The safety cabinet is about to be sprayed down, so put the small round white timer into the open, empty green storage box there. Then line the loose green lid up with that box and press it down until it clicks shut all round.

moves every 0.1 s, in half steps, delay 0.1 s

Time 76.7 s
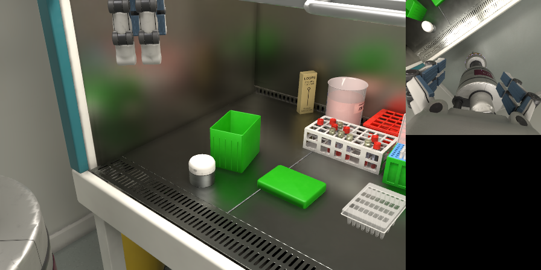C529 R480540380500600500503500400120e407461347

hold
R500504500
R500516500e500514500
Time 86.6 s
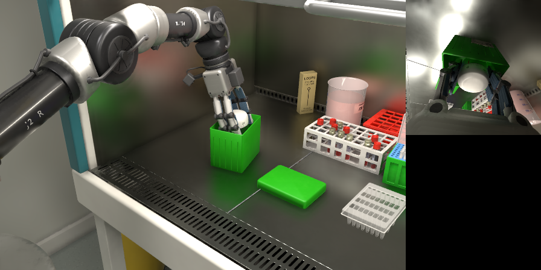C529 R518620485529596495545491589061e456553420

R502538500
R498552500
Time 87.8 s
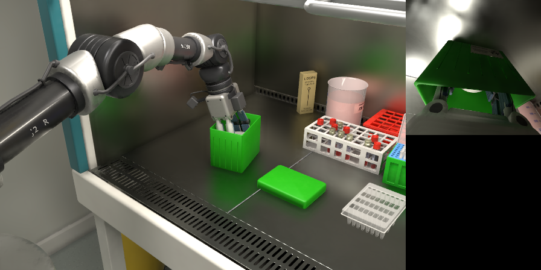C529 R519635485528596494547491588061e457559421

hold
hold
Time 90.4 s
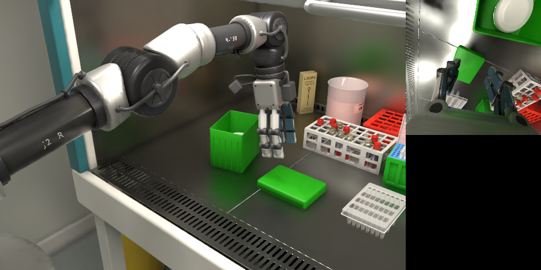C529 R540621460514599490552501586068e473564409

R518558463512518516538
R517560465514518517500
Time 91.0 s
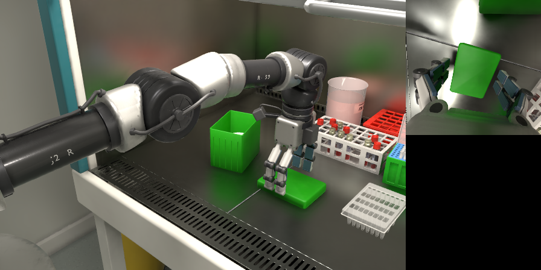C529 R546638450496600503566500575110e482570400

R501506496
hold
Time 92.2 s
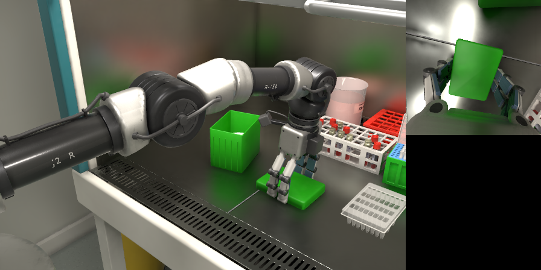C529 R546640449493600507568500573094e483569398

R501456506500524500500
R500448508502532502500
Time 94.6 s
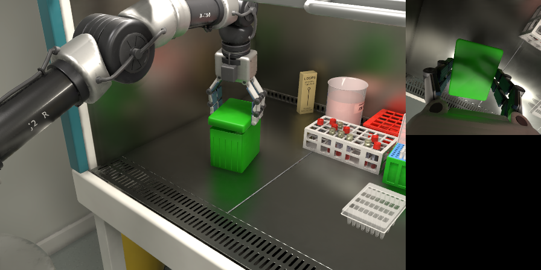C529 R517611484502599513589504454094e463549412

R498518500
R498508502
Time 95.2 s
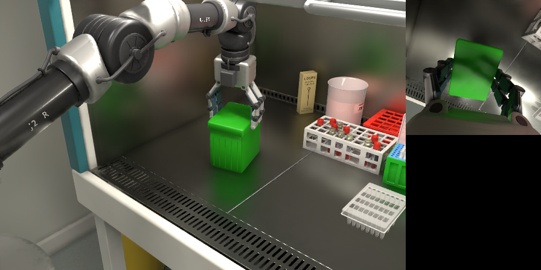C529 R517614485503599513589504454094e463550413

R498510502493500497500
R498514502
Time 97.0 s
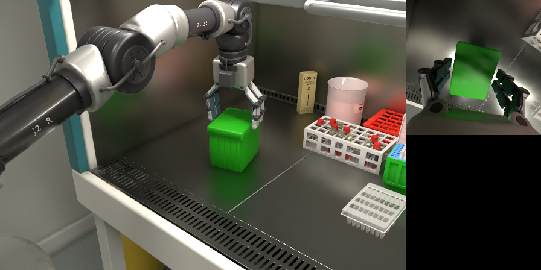C529 R517614487506599511588500453102e463555415

R508478517
hold
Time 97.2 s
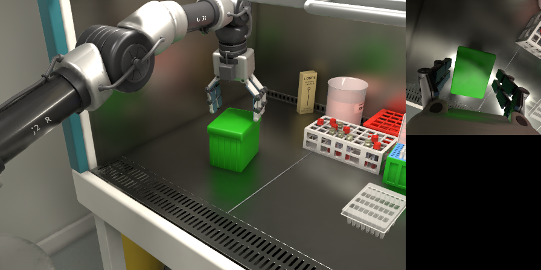C529 R518610489508598515588500453102e463554415

hold
hold
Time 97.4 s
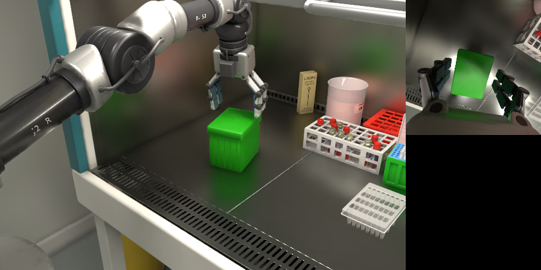C529 R519609490508598516588500453102e463555415

R500500500502500500460
R500500500502500500460
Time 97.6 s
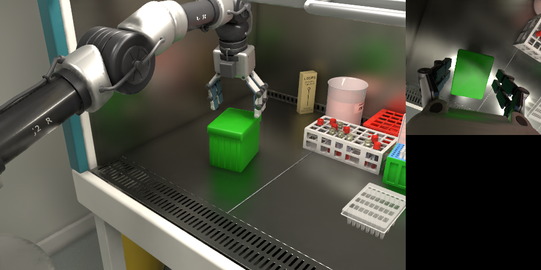C529 R519609490508598516588500453102e463555415

R500498498500500500460
R500500500500500500460
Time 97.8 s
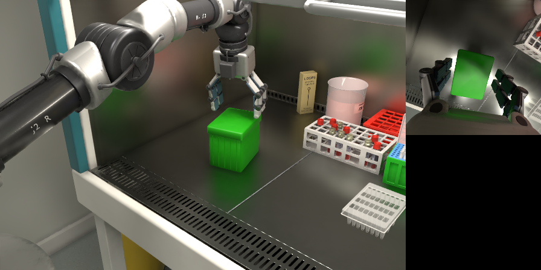C529 R519610490509598516588500453097e463553415

R500502502500500500460
R500500500500500500460
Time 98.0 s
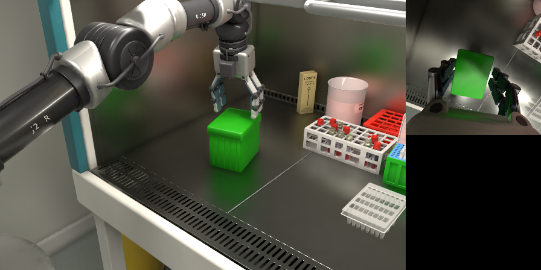C529 R519609490509598516588500453081e463553415

R500500500500500500461
R500500500
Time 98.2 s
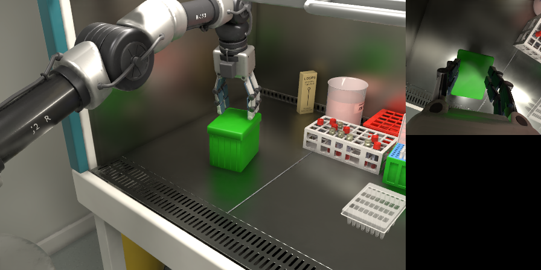C529 R519609490509598516588500453063e463553415

hold
hold
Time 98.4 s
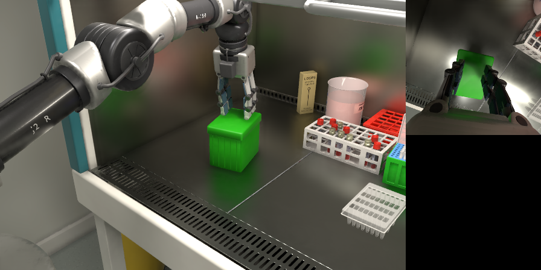C529 R519609490509598516588500453045e463553415

hold
hold
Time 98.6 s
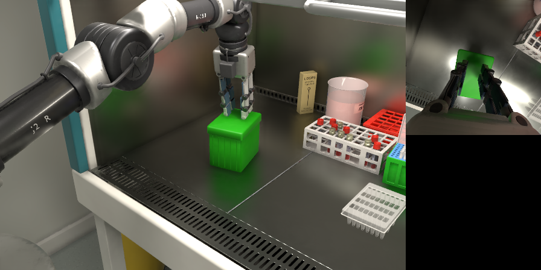C529 R519609490509598516588500453033e463553415

R500502500
R500508500
R498518500500502500500
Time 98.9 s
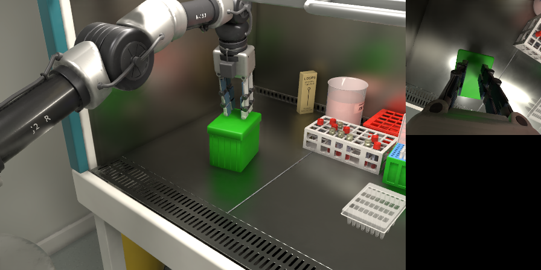C529 R519610490509598516588500453033e463553415

R500524502
R500532502
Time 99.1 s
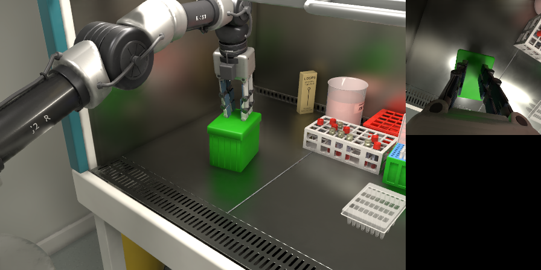C529 R519611490509598516588500453033e462552415

R501542504
R501548504
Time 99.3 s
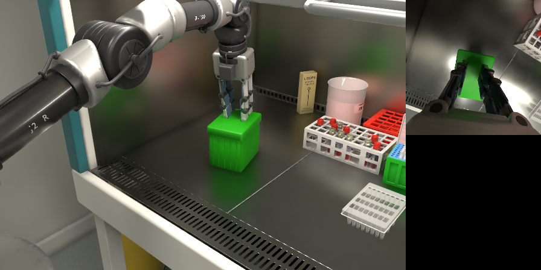C529 R519611490509598517588500453033e462552415

R501550504
R501548504
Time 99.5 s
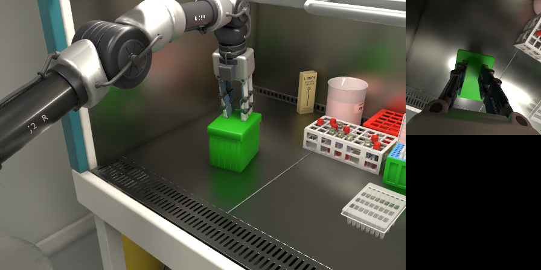C529 R519611490510598517588500453034e462553415

R500534502
R500520502
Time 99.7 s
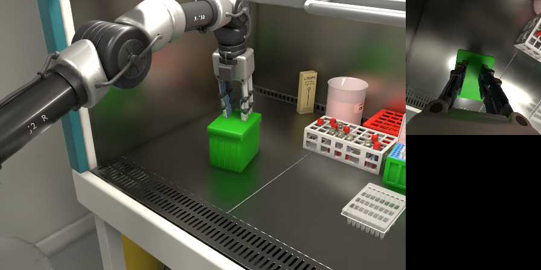C529 R519611490510598517588499453034e462553415

R500504500
R500492500
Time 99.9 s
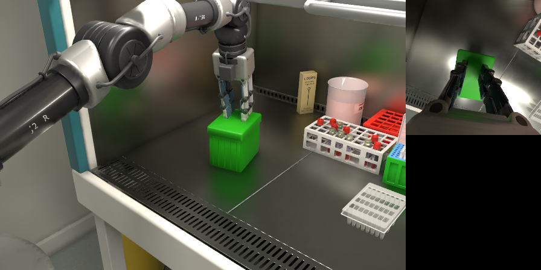C529 R519611490509598516588500453034e462553415

R498488500
hold
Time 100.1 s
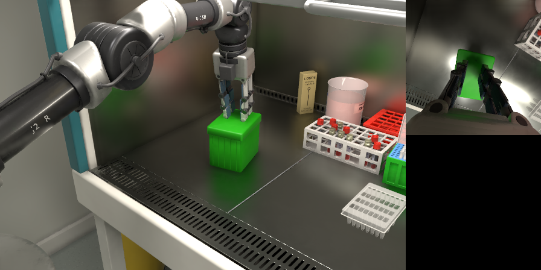C529 R518611490509598516588500453033e462553415

hold
hold
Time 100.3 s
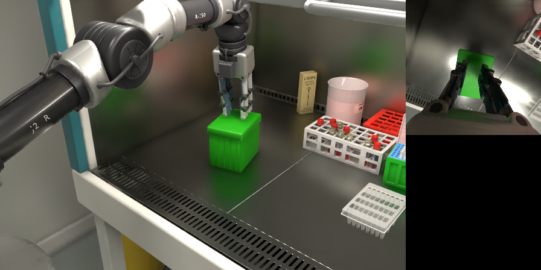C529 R518609490509598516588500453033e462553415

R504496481495500503540
R507494457490500509540
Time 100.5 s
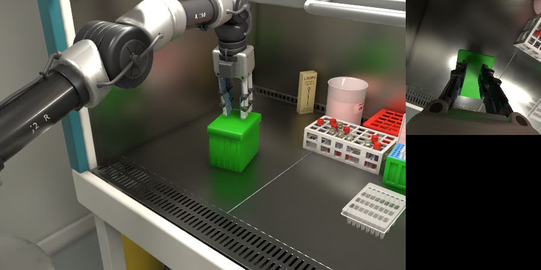C529 R518610490509598516588500453033e462553415

R508494437487502513540
R509496422483502516540
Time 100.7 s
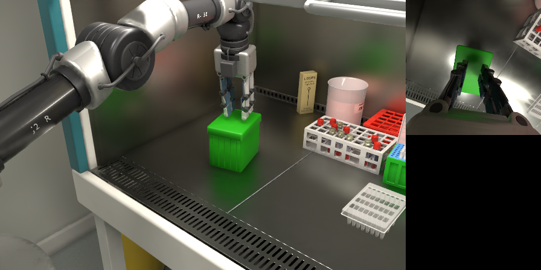C529 R519609486506599513588501453033e464553414

R508496412481502517540
R509500404480502519540
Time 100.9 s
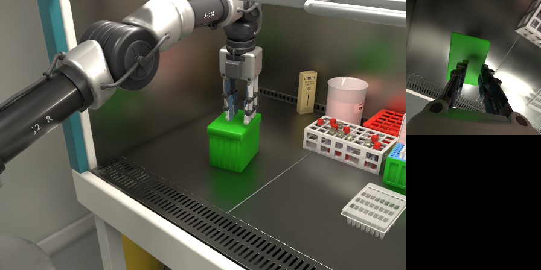C529 R520608478501600507588503452033e466552412

R507498398478502521540
R508500393478502521540
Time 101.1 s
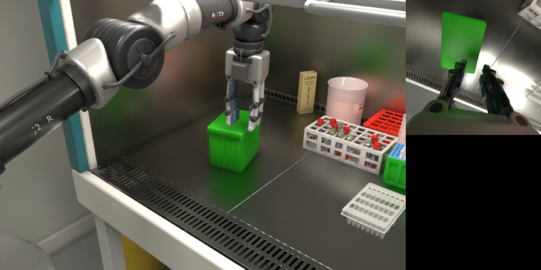C529 R521608468494600500587505451044e468550409

R508502393478504521540
R505500398480504521540
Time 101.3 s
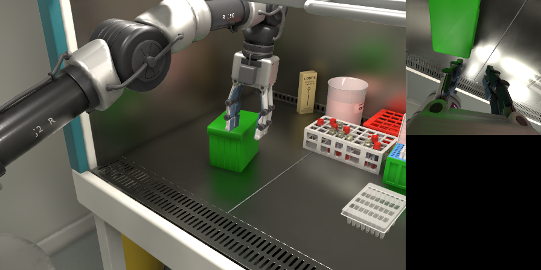C529 R522608457487599493586508450061e471550406

R505500405482502519540
R505500413484502518540
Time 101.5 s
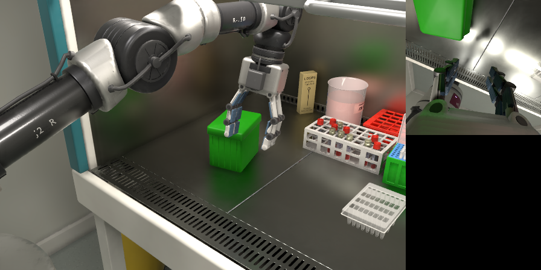C529 R523608444478596485584511447083e475549401

R504500427485502516532
R503500444488502511500
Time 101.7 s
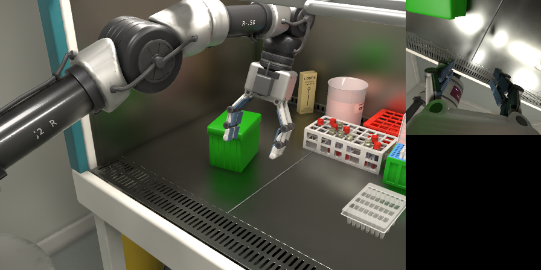C529 R523608437473594481583513447096e476548399

R501500469
hold
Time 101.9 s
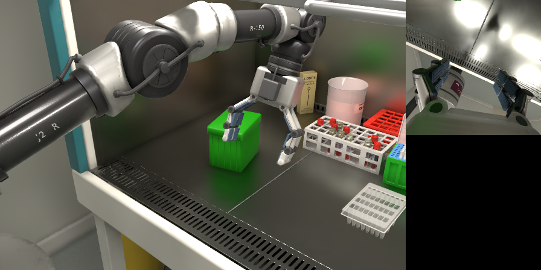C529 R524608431469592477582515445113e477549397

R500500500
hold
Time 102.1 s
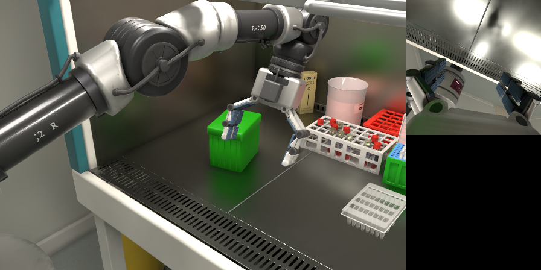C529 R524608430468592477582515445120e478548397

hold
hold
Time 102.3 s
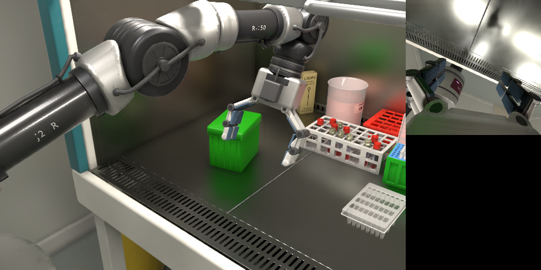C529 R524608430468592476582514445120e478548397

hold
hold
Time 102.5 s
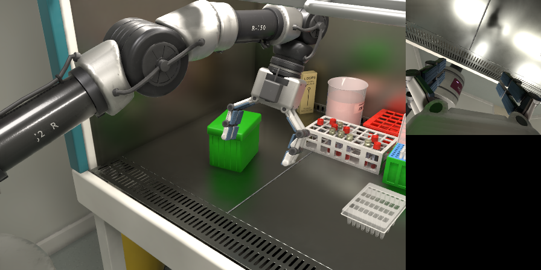C529 R524608430468592476582514445120e477548397

hold
hold
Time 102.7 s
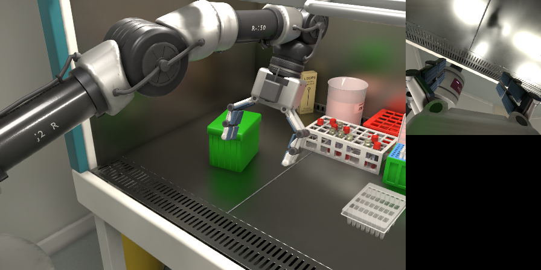C529 R524608430468592476582514445120e477548397

hold
hold
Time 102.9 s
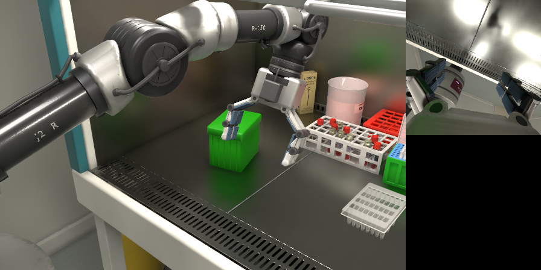C529 R524608430468592476582514445120e477548397

done
